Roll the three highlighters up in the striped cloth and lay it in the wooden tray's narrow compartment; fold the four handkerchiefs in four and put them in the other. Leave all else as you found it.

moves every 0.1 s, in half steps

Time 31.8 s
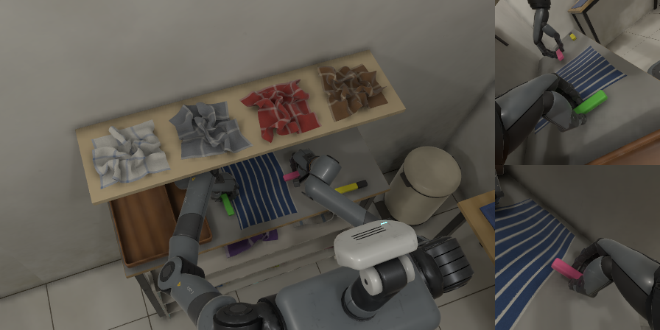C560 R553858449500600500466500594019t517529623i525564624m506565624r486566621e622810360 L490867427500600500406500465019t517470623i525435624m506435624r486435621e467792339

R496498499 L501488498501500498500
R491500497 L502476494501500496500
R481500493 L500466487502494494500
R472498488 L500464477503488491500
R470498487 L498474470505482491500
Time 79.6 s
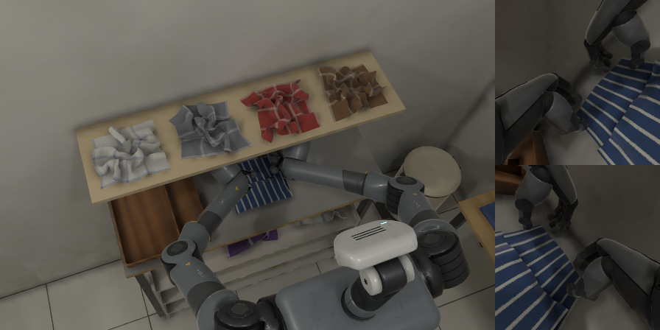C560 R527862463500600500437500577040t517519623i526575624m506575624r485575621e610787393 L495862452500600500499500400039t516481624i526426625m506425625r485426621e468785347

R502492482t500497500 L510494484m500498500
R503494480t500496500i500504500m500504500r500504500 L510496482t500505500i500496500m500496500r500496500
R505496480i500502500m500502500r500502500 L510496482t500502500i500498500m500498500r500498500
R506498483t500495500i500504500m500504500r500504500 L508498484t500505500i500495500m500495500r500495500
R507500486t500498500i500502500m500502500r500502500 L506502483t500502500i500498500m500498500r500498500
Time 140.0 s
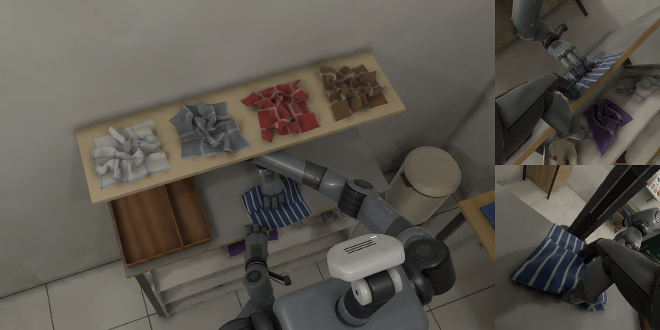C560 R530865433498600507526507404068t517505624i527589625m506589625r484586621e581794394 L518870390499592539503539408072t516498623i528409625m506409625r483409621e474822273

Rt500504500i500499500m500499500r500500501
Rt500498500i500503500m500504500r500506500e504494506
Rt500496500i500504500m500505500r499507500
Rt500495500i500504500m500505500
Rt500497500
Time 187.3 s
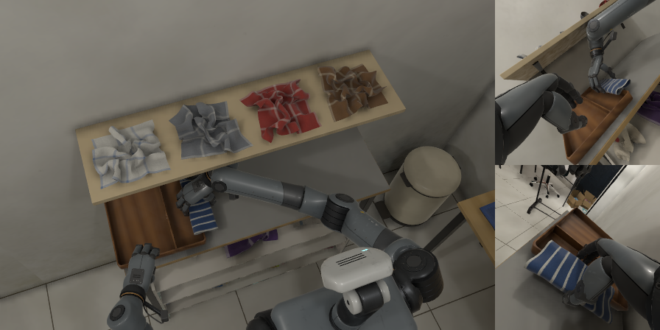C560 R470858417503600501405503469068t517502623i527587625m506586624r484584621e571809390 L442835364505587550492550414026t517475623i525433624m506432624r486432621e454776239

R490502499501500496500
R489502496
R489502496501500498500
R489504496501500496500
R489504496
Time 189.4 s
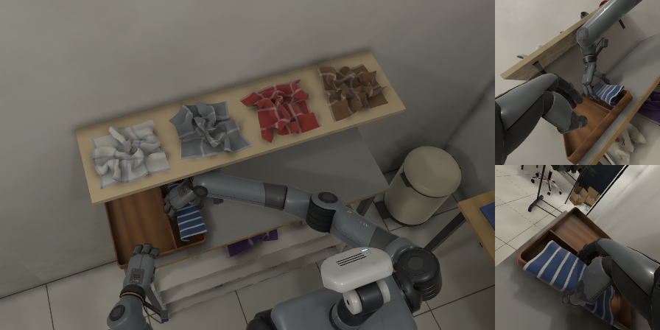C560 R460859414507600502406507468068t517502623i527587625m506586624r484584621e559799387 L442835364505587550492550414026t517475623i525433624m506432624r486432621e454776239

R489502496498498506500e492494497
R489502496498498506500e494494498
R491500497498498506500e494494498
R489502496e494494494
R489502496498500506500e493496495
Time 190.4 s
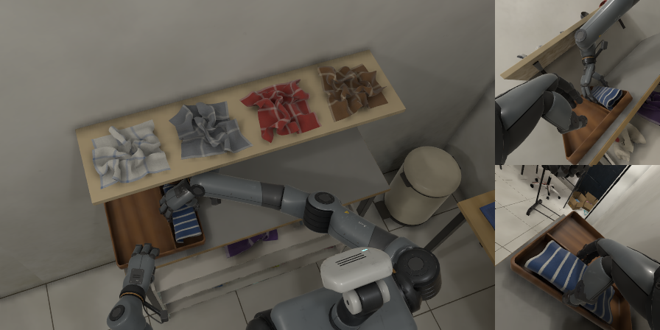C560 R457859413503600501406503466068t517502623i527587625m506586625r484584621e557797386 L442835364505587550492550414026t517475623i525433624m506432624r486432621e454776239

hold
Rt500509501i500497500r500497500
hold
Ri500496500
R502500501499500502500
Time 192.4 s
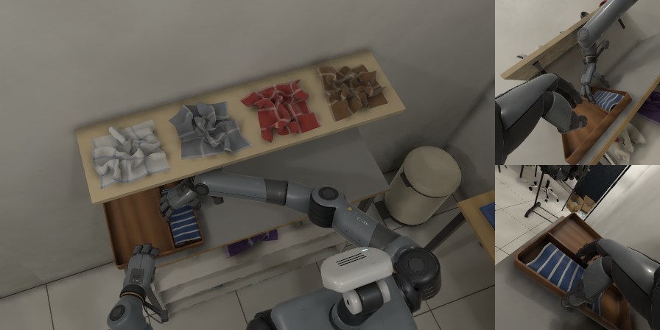C560 R458858413499600500406499466084t517497624i528599624m506596625r483596621e560796389 L442835364505587550492550414026t517475623i525433624m506432624r486432621e454776239

R503500492i500498500 L489500502
R508498484i500497501 L473502505
R514496473499502502500 L454506511
R520496467497502503500i500499500 L441510517
R523494464497502503500 L435514522
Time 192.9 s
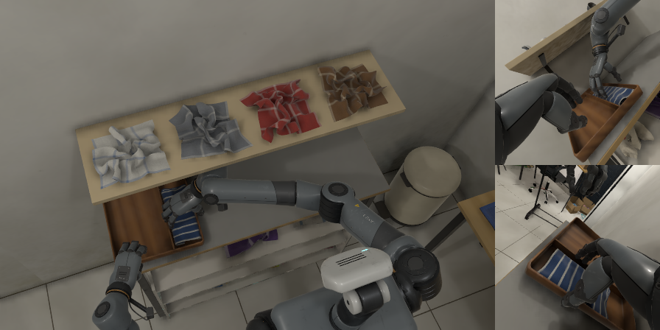C560 R461857407498600499406498467083t517497624i528596625m506596625r483596621e567799393 L431837367505587550492550414026t517475623i525433624m506432624r486432621e450776243

R523494464499504504500e548508526 L434518523
R527492465498506506500i500499500 L434520523
R534492470497508509500t500501500m500499500r500499500 L436522524
R537490473496510511500 L440524525
R540490476496512511500i500499500 L440526525
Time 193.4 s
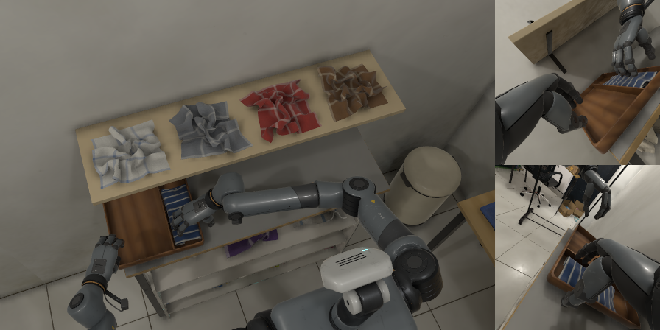C560 R469855398490599498404490475081t517498624i528596625m506596625r483596621e584803400 L414844373506587549492550414026t517475623i525433624m506432624r486432621e441778256

R537490479496512511500 L440528525
R533490484497512509500t500501500i500499500m500499500r500499500 L440530525
R532486488497512508500t500504500i500498500 L444534527
R533486490497514508500t500501500i500499500 L446536527
R537482492497518508500t500502500i500498500m500499500r500498500 L454536528501500503500
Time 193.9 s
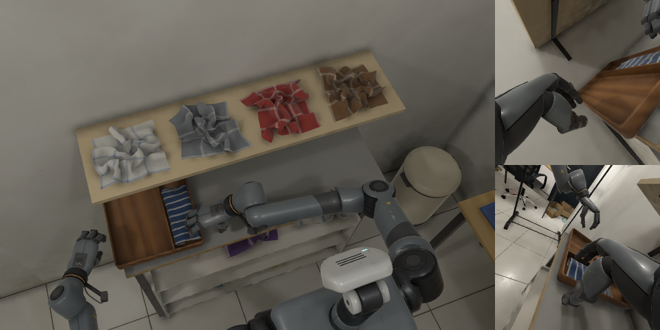C560 R479851394481598498403480488077t517500624i528594625m506595625r483595621e599808400 L397853381506587549492550414026t517475623i525433624m506432624r486432621e435785270

R541478493499522508500t500505501i500496501m500497500r500497500 L467538528
R542476496500524506500t499500500i500499500m500500499 L481534525
R541472498500526506500t500503500i500498500m500499500r500498500 L491528520
R540472499500526506500t500498499i500501499m500499500 L495524513
R538472501500526506500t500500499r500498500 L496524511
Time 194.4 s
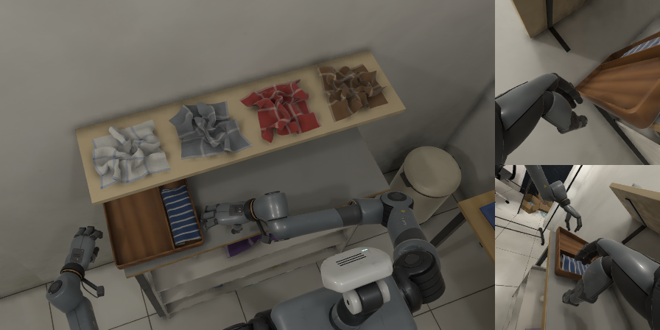C560 R490844394474596503404474512073t517503624i528591625m506593624r483592621e613816395 L393862386505587550491550414026t517475623i525433624m506432624r486432621e434795279

R538472501500526506500t500505500i500497500m500496500r500499500 L500522511
R537472503502526505500t500501500i500498500m500499500r500499500 L503520510
R531478502502522505500m500498500 L502516505
R523482502501516504500 L501510504
R513490500500508500500 L501506503
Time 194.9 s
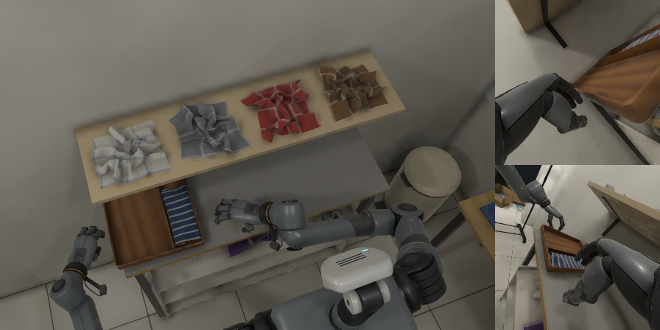C560 R498838394470595509410469530070t517504624i527589624m506590624r483591621e621822389 L393866388505587550491550414026t517475623i525433624m506432624r486432621e434799282

hold
R500500500500500500500
hold
R500500500
R502496501500502500500 L502498501
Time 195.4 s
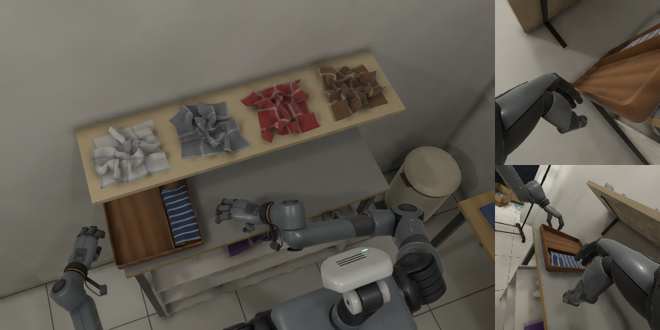C560 R498837394470595510410469531070t517504624i527590624m506590624r483591621e621822389 L394866388505587550491550414026t517475623i525433624m506432624r486432621e434799282

R504492501500504500500r500499500 L506500502
R509486503500506500500 L509500503
R513480505500510500500t500501500m500499500 L511500504
R515478505501510498500e502492505 L513498505
R514478503500510500500i500499500r500499500e502492505 L513498505
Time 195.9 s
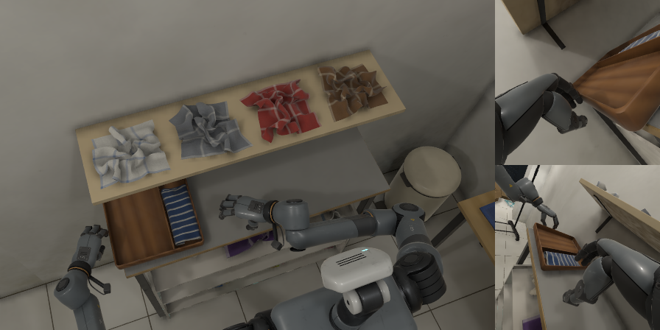C560 R501833395471595512412469537069t517504623i527589624m506589624r484590621e622822389 L396866389505587550491550414026t517475623i525433624m506432624r486432621e435799281

R513478505500510500500 L511500504
R515478505500512500500m500499500 L515500505i500499501
R515476505500512500500 L517500506
R515478505500510500500t500501500i500499500r500499500 L515500505
R513478505501510498500 L515500505i500498500
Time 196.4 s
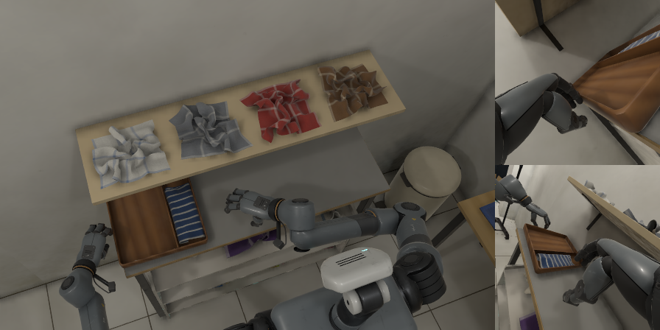C560 R505827397473595515417469546067t517505623i527588624m506589625r484589621e622821389 L400866390505586550491550414026t517475623i525433625m506432624r486432621e435799280

R513478505501510498500 L515500505
R511482504500508500500 L511500504
R509486503500506500500 L509500503
R506494502500504500500
R502498501
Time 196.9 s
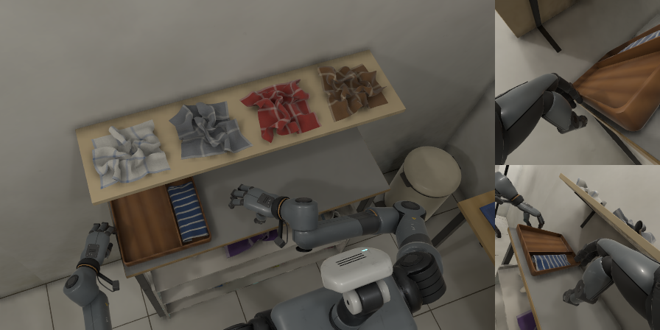C560 R507823398474595517420469551067t517505623i527588624m506589625r484588621e622821390 L402866391505586550491550414026t517475623i525432625m506432624r486432621e435800279

hold
hold
L487496493
L474490484t500501500i500498500m500498500r500498500
L466482477498498499500i500499500
L467476473t500503500i500498500m500497500r500497500
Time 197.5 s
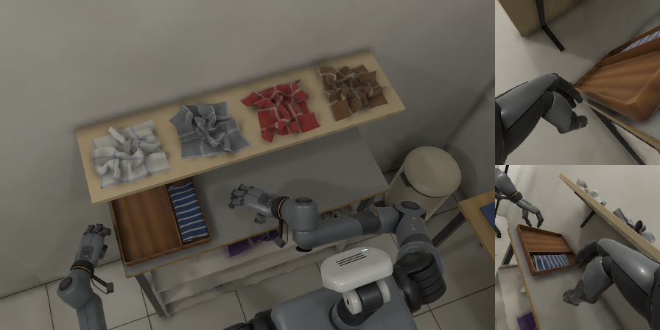C560 R507823398474595517420469551067t517505623i527588624m506589625r484588621e622821390 L397864388505587550492550414028t517475623i526430625m506431624r485430621e434797279

L470468470494496500500t500503500i500498500m500497500
L477462469491494501500t500503500r500498500
L484464473491494501500t500503500i500498500m500498500r500498500
L490472480494494500500t500502500
L495484490m500499500
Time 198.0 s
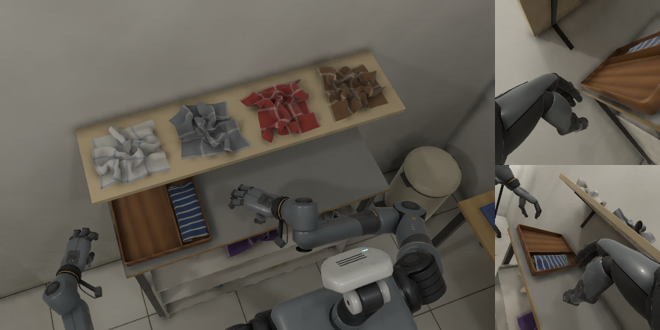C560 R507823398474595517420469551067t517505623i527588624m506589625r484588621e622821390 L392856381502590544496544410035t517479623i526428625m506428624r485427621e433786274

L498496495498500499500
hold
hold
L502500501 B499500500
B490500500
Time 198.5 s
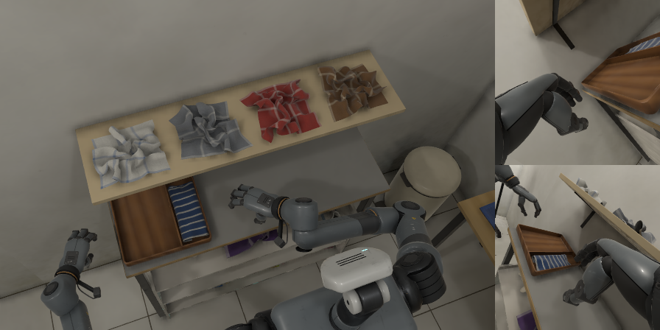C560 R507823398474595517420469551067t517505623i527588624m506589625r484588621e622821390 L391855380502590543496543410036t517479623i526427625m506427625r485427621e433785274

B476500500
B462500500
B456500500
B458500501
L499500502 B469500501
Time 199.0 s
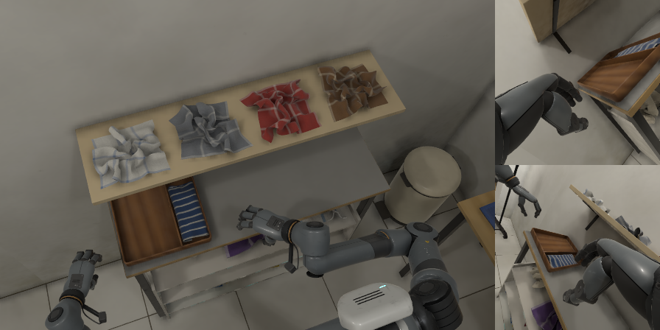C560 R514822379474595517420469551067t517505623i527588624m506589625r484588621e628821372 L398855362502590544496544410036t517479623i526427625m506427625r485427621e439785256

B485500500
hold
hold
hold
hold
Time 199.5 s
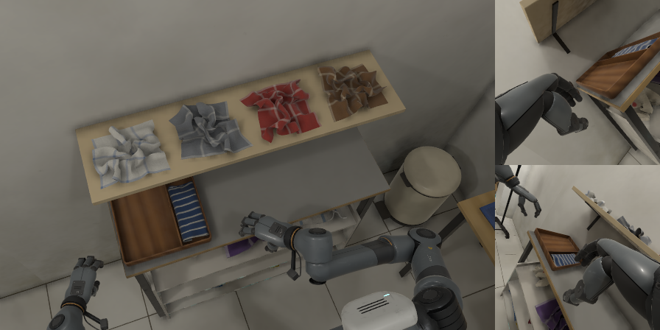C560 R515823377474595516420469551067t517505623i527588624m506589625r484588621e629821369 L399855359502590543496543410036t517479623i526427625m506427625r485427621e441785253

hold
hold
hold
hold
hold
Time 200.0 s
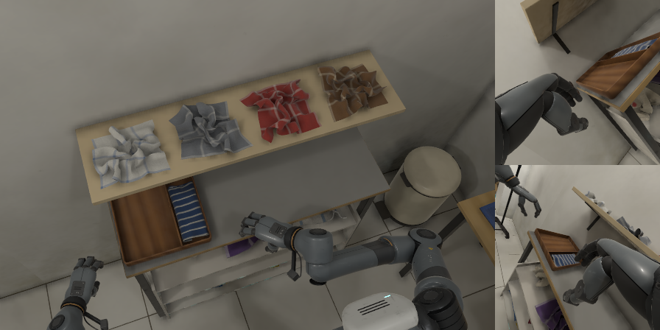C560 R515823376474595517420469551067t517505623i527588624m506589625r484588621e629821369 L399855359502590543496543410036t517479623i526427625m506427625r485427621e441785253

hold
L501496504502498501500
L499490515506494502500
L498480529509490503500
L497468539514484503500e504514495
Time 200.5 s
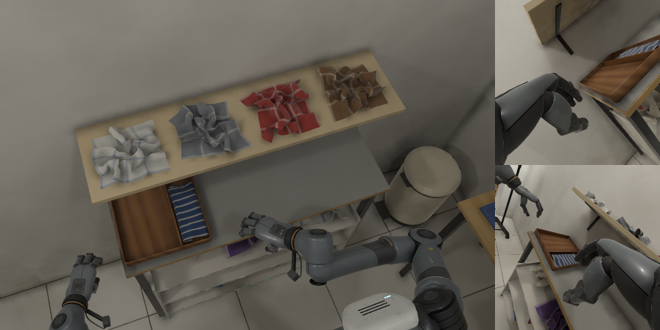C560 R515823376474595517420469551067t517505623i527588624m506589625r484588621e629821369 L398853362499588547499547412036t517479623i526427625m506427625r485427621e441787252

L496454547516478503500e505518493
L497448545514474503500e508526488
L496442535511472500500e512532483
L501442522506472496500e515534482
L507442509500474494500e519536477
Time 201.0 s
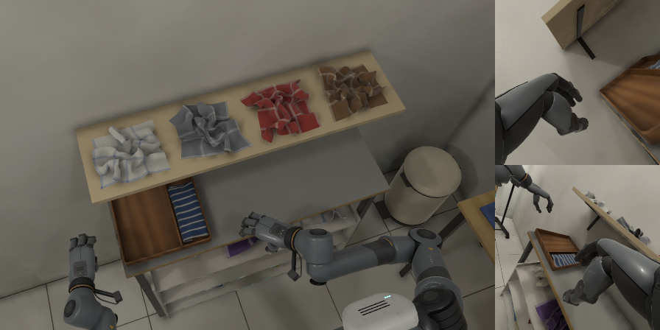C560 R515823376474595517420469551067t517505623i527588624m506589625r484588621e629821369 L397838373486583555520556420036t517479623i526427625m506427625r485427621e443793249

L519444494494480492500e523538472
L540450478485490488500e523536470
L547450464482500490500e526534469
L552454455482508491500e525526471
L557458448480514495500e523518472
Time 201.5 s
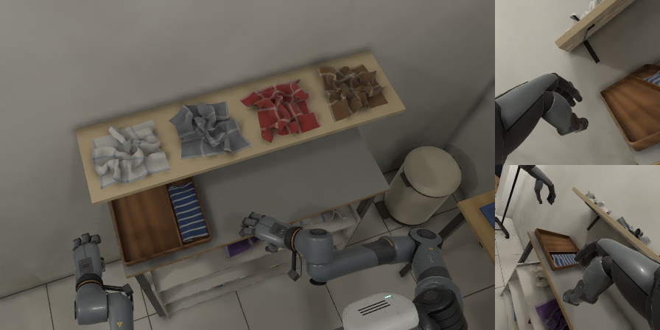C560 R515823376474595517420469551067t517505623i527588624m506589625r484588621e629821369 L406824365489589544530545416036t517479623i526427625m506427625r485427621e450803241

L557462448480516497500e521518476
L553468451483518500500e518514479
L545474457487518502500e517512483
L535484466489514500500e511504487
L520490479492508499500e505500493
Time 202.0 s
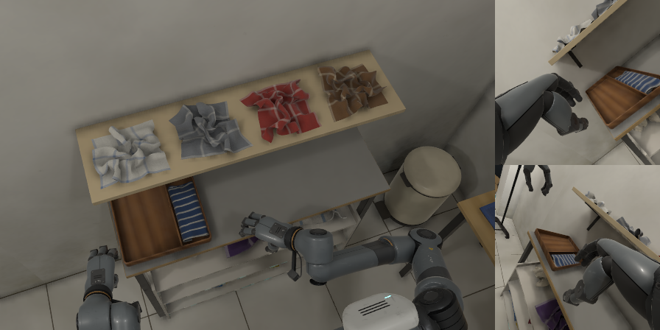C560 R515823376474595517420469551067t517505623i527588624m506589625r484588621e629821369 L419816352494595532517533407036t517479623i526427625m506427625r485427621e455806235

L507496492496504499500
hold
hold
hold
R504484506500504500500 L509486505500502500500t500501500i500499500m500499500r500498500
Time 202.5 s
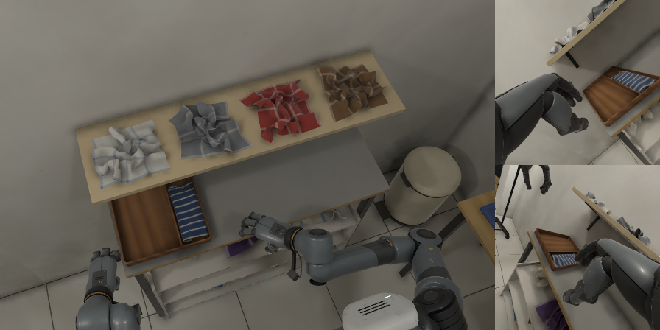C560 R515823376474595517420469551067t517505623i527588624m506589625r484588621e629821369 L420815351495595531516531406036t517479623i526427625m506427625r485427621e456806235

R508464513500508500500 L519470513497504501500t500503500i500497500m500497500r500497500
R511446523500512500500 L528454523497506501500t500504500i500496500m500496500r500496500
R513432530500516500500 L534446531498508499500t500502500i500498500m500498500r500498500
R511428534499516497500 L538440537498510499500t500505500i500496500m500496500r500496500
R509430535499516497500 L540442537498510499500t500502500i500498500m500498500r500498500
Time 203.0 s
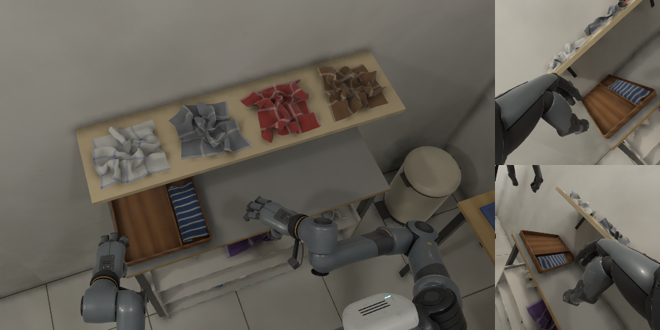C560 R518808383476595519426470560067t517505623i527588624m506589625r484588621e624815374 L428803358497596529510529405043t517483623i526423625m506423625r485423621e449800241

R508434539500516500500 L541442540498508499500t500506500i501494500m500494500r499494500
R508436539500514500500t500501500m500499500 L542444543498508499500t500502500i500498500m500498500r500498500
R505438540499512497500 L545446546500508500500t500507500i501494500m500494500r499494500
R502442541499510497500e477458524 L545448548500506500500t500502500i500498500m500499500r500499500e477434536
R501446540501510498500 L543450547498506499500t500507500i501493500m500493500r499494500
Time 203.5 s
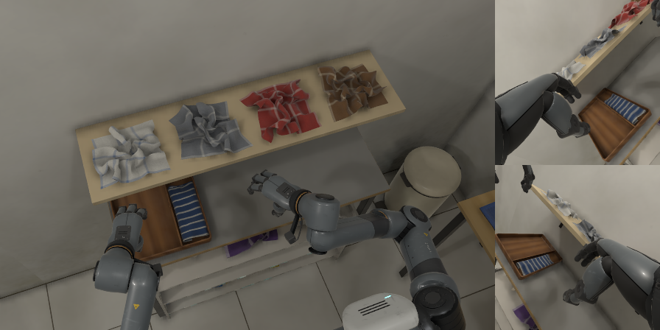C560 R519791393480596521434471569066t517506623i527588624m506588625r484588621e617806380 L440788370499596527503527404056t516490624i527417625m506417625r484417621e441786251

R501448540501508498500 L543450545498508499500t500502500i500498500m500498500r500498500
R499448540498508499500 L547450548500508500500t500507500i501494500m500493500r499493500
R496450541498508499500 L546452550500506500500t500502500i500498500m500498500r500498500
R496462535499506497500 L535462544t500507500i501493500m500493500r499493500e511396523
R496474528 L524474534502502501500
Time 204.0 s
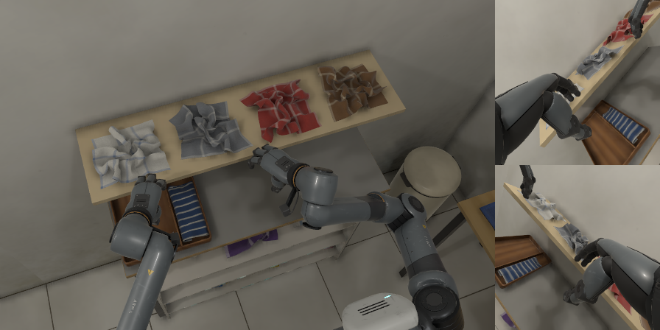C560 R519778404483596521439473574066t517506623i527588624m506588625r484588621e611796384 L452777383500597525497525403068t516495624i527411625m506411625r484411621e440760261

R496480524500502500500 L521480531
R492486529498502499500 L526488539501504498500t501504500i500497500m500497500r500497500
R486492540500504500500 L530494553i500497500m500497500r500497500
R483498549 L535498568t500505500i500496500m500495500r500496500
R479502554500502500500 L539504575499500502500t500503500
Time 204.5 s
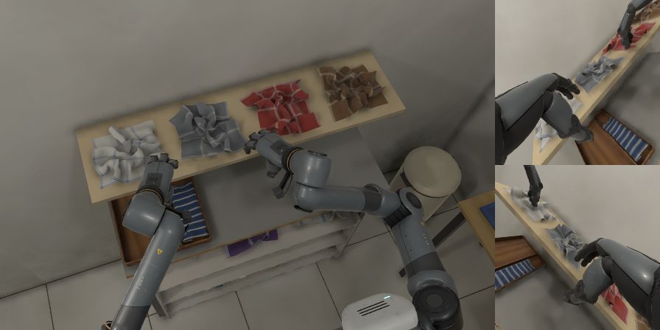C560 R516774414484597520440474576066t517506623i527588624m506588625r484588621e608792385 L459773395502597526496526404082t517502624i528404625m506404625r483404621e437769279

R472508554500502500500 L534514578t500504500i500496500m500496500r500496500
R467518550 L526524577
R466522541 L516530567t500503500i500497500m500497500r500497500
R475520529 L508530549i500499500
R484514516 L503520529m500499500
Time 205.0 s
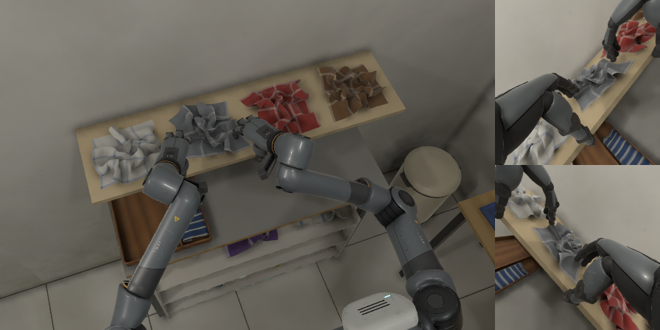C560 R508779426485597520441475577066t517506623i527588624m506588625r484588621e603790385 L465779414501597525496525403092t517508623i529399625m506399625r483400621e440776300

R494506504 L501506509
hold
hold
hold
R502506501 L500508500
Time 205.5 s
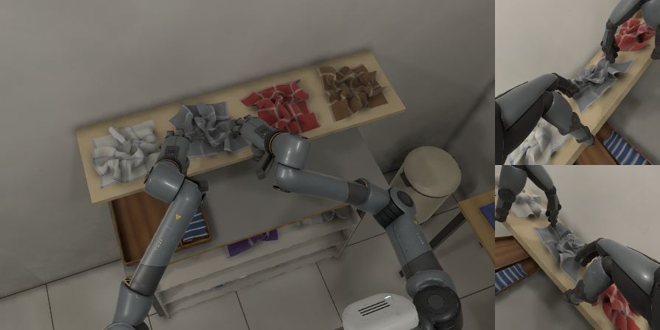C560 R507779427484597521441474577066t517506623i527588624m506588625r484588621e603791385 L465780415501597526496526404092t517508623i529399625m506399625r483399621e440777301

R502514501 L498514499
R503522503 L499522497
R503526503 L499526497500502500500
R504522501 L499524497
R502518501 L499516497
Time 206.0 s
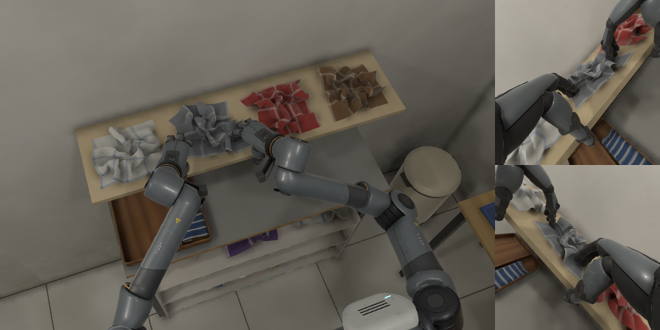C560 R508785428484597521441474577066t517506623i527588624m506588625r484588621e605794384 L464786415501597526495526404092t517508623i529399625m506399625r483399621e440779299

L500508500
R500502500 L500502500
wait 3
R500502500
L500502500
R500502500
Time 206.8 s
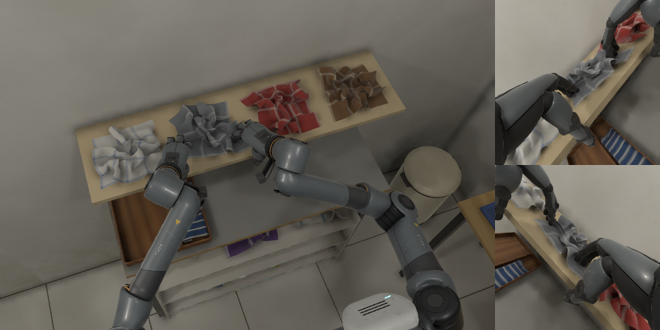C560 R508786428484597521441474577066t517506623i527588624m506588624r484588621e605795384 L464787415501597526495526404092t517508623i529399625m506399625r483399621e439780298

R500504500 L500504500
hold
L502504501
R503504499 L501504496
R503504497 L502504494
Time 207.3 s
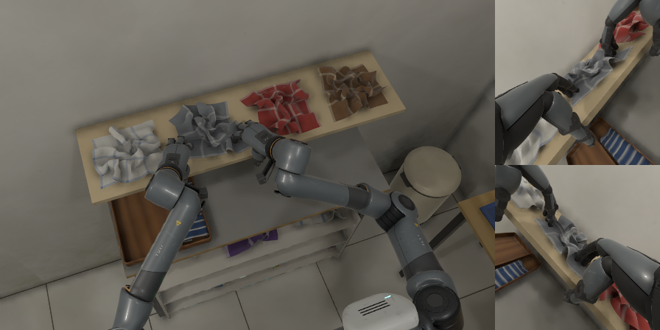C560 R508786428484596521441474577066t517506623i527588624m506589624r484588621e605795384 L465788414501597526495526404092t517508623i529399625m506399625r483399621e439780298

R503504492 L503502491
R503502491 L505502487
R503502491m500497500 L505502487
R503504491 L505502487
R504504489 L505504487
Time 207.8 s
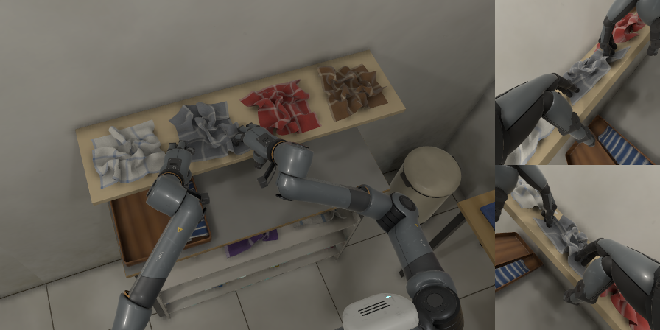C560 R509786425484596521441473577067t517506623i527588624m506589624r484588621e606796384 L466789411501596526495526404093t517508623i529399625m506398625r483399621e439780295

R504502489m500496501 L505504487
R503502491 L505502487
R503502491 L505504485
R503504491m500496500 L503504486m500502500
R503504491 L505502487
